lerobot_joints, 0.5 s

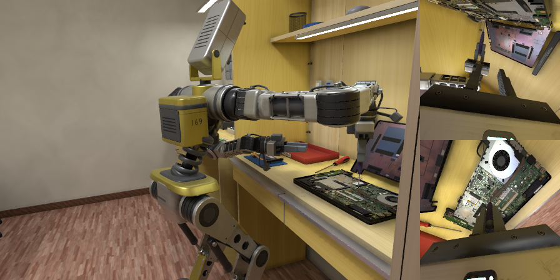R joints 79 98 -76 115 93 -93 -102, 307 -453 129, 0 0 -100, -88 -48 0, 13. L joints 33 -3 -90 109 -34 -43 62, 260 -274 140, 46 -89 0, 89 46 0, 36. Torso joints 310. Base. Camera -572 -837 399, 58 78 -22, 80 -60 -5
{"right_j1.pos": 79.2, "right_j2.pos": 98.5, "right_j3.pos": -75.6, "right_j4.pos": 115.5, "right_j5.pos": 93.1, "right_j6.pos": -92.8, "right_j7.pos": -101.6, "right_grip.pos": 12, "left_j1.pos": 32.9, "left_j2.pos": -3.2, "left_j3.pos": -89.6, "left_j4.pos": 108.6, "left_j5.pos": -34.3, "left_j6.pos": -42.7, "left_j7.pos": 62.4, "left_grip.pos": 32, "t1.pos": 310.0, "forward.pos": 0.0, "left.pos": 0.0, "turn_left.pos": 0.0}

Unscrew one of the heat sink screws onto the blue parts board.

{"right_j1.pos": 81.3, "right_j2.pos": 98.6, "right_j3.pos": -78.1, "right_j4.pos": 115.6, "right_j5.pos": 92.7, "right_j6.pos": -92.4, "right_j7.pos": -33.6, "right_grip.pos": 0, "left_j1.pos": 32.2, "left_j2.pos": -3.0, "left_j3.pos": -89.5, "left_j4.pos": 108.2, "left_j5.pos": -34.8, "left_j6.pos": -42.1, "left_j7.pos": 62.3, "left_grip.pos": 32, "t1.pos": 312.9, "forward.pos": 0.0, "left.pos": 0.0, "turn_left.pos": 0.0}
